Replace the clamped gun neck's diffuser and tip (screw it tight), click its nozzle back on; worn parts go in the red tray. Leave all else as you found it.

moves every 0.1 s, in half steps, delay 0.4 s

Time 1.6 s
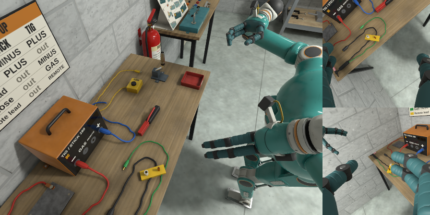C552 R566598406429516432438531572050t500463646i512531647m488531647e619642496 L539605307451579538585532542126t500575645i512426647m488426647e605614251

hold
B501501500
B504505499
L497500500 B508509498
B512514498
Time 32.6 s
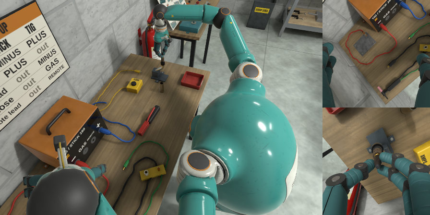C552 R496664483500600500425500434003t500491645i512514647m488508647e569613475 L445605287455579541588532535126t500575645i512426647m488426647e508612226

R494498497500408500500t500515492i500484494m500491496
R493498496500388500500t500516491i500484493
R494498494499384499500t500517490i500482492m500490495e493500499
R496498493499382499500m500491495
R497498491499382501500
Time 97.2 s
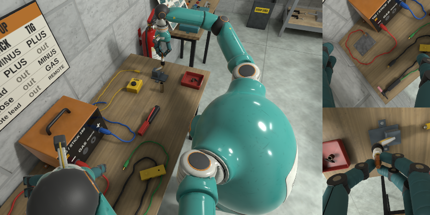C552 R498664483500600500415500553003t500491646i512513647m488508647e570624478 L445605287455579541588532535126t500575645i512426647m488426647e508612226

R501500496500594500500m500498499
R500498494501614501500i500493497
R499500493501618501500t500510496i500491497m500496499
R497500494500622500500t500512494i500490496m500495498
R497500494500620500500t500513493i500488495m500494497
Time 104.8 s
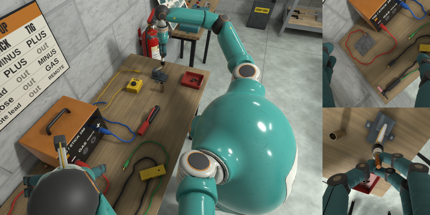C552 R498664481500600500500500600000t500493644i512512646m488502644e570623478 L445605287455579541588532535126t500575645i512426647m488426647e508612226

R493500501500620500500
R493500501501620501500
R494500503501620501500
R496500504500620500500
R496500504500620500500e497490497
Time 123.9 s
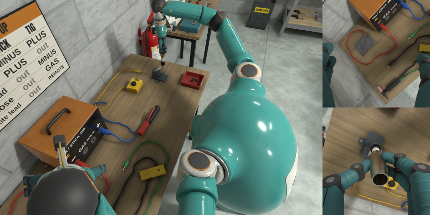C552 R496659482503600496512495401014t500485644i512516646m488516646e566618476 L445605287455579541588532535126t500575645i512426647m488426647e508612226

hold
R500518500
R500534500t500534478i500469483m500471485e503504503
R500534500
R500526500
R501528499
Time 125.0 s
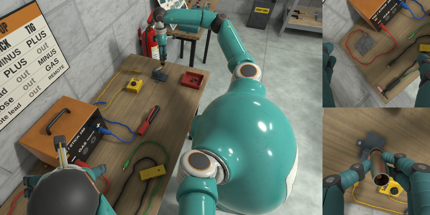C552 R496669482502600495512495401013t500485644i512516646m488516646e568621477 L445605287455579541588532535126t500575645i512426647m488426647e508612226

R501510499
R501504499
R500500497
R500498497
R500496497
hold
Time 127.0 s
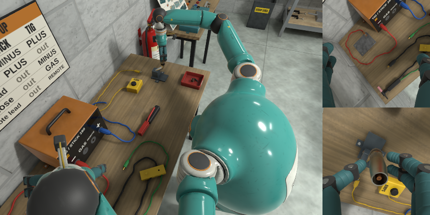C552 R496670482502600495512495401033t500475645i512524647m488525646e568621477 L445605287455579541588532535126t500575645i512426647m488426647e508612226

R500436500503486503500i500507500
R500436497507466507500
R500454494511436514500
R501468493517416517500
R501474490521410516500
R499474487527410513500e535490502
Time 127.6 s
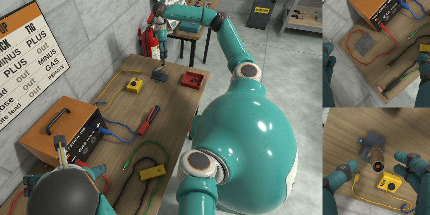C552 R496660482501600496517496402058t500461645i512537647m488537646e568618476 L445605287455579541588532535126t500575645i512426647m488426647e508612226

R500474486530410510500e534488500
R499474484531412509500
R499478484534414506500
R500476483538412502500
R500476483541414499500
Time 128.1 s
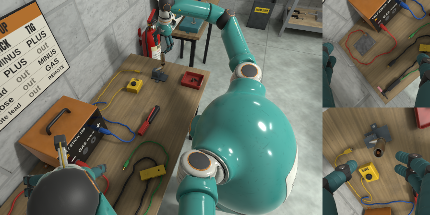C552 R496651480486599510577517439060t500461645i512538647m488538646e575615477 L445605287455579541588532535126t500575645i512426647m488426647e508612226

R499478482544418499500
R497478480547420496500
R497480483547428493500e523490497
R497482486542438492500
R500488489531456495500
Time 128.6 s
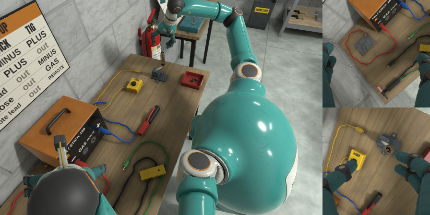C552 R495644476469592524594526522060t500461645i512538647m488538646e582614477 L445605287455579541588532535126t500575645i512426647m488426647e508612226

hold
R500500500503496500500
hold
R500500500
hold
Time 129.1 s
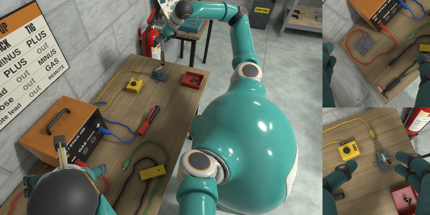C552 R494638472455582535563501578060t500461645i512538647m488538646e587612476 L445605287455579541588532535126t500575645i512426647m488426647e508612226

hold
hold
hold
hold
hold
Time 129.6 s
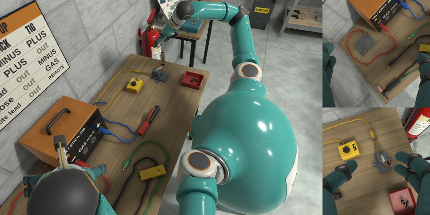C552 R494638472455582536562500579060t500461645i512538647m488538646e588612476 L445605287455579541588532535126t500575645i512426647m488426647e508612226

hold
hold
hold
hold
hold
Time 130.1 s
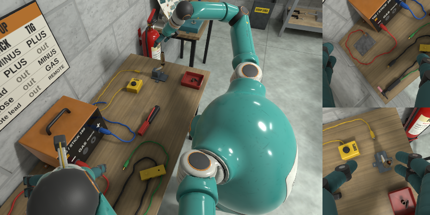C552 R494638472455582536562500579060t500461645i512538647m488538646e588612476 L445605287455579541588532535126t500575645i512426647m488426647e508612226

done
